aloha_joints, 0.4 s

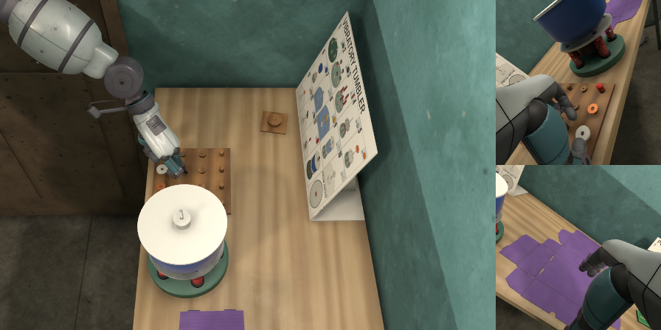R joints 54 42 -37 137 30 -105 55, 563 -149 207, 0 -1 -100, 100 0 0, 119, tips 21 -14 152, 30 130 154, 6 130 154. L joints 108 75 -119 95 124 -27 -56, 642 456 26, 3 -2 -100, -67 74 -4, 20, tips 24 -30 133, 25 -86 135, 8 -54 93. Torso joints 495. Base. Camera 756 -258 1098, 7 55 -83, 100 -8 3
[1.890, 1.302, -2.081, 1.654, 2.157, -0.467, -0.969, 0.17, 0.024, -0.030, 0.133, 0.025, -0.086, 0.135, 0.008, -0.054, 0.093, 0.946, 0.725, -0.641, 2.398, 0.526, -1.826, 0.953, 1.00, 0.021, -0.014, 0.152, 0.030, 0.130, 0.154, 0.006, 0.130, 0.154, 0.495, 0.000, 0.000, 0.000]

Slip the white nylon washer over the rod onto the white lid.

[1.859, 1.290, -2.075, 1.637, 2.179, -0.451, -0.997, 0.17, 0.024, -0.030, 0.133, 0.025, -0.086, 0.135, 0.008, -0.054, 0.092, 0.941, 0.726, -0.642, 2.396, 0.525, -1.822, 0.953, 1.00, 0.021, -0.014, 0.152, 0.030, 0.130, 0.154, 0.006, 0.130, 0.155, 0.496, 0.000, 0.000, 0.000]
